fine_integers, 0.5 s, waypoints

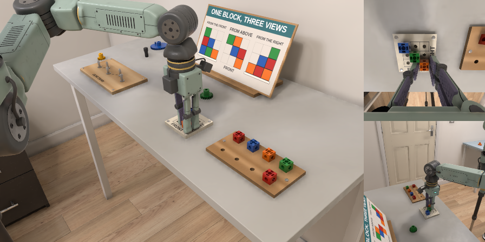R 625 71 32, 0 0 -100, 23 -97 0, 26. Camera 370 -553 475, 30 78 -55, 91 -41 -8
62457,7129,3194,-31181,-3576,-23,2608

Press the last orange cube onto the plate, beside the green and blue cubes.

65263,1889,6938,-31186,-3575,-23,3105
